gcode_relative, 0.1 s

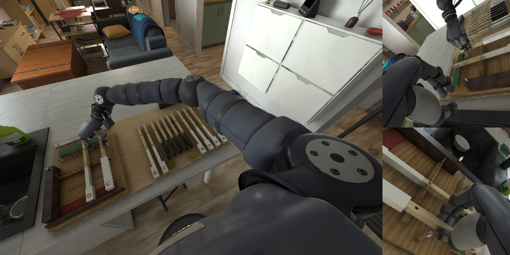R 583 104 988, -1 3 -100, 6 100 3, 6, tips 15 36 124, 24 58 125, 7 57 125, -10 43 56, -22 41 51. L 520 441 1132, 11 -27 -96, -35 89 -29, 14, tips 15 -32 124, 23 -61 125, 6 -61 125, -10 -40 66, -21 -39 59. Base. Camera 113 -41 1499, 51 -34 -79, -55 -83 0

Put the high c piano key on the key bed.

T1 G91 G1 X0.3 Y-0.1 Z-3.6 A0.0 B0.0 C0.0 S0.0
T2 G91 G1 X0.0 Y0.0 Z0.0 A0.0 B0.0 C0.0 S13.9
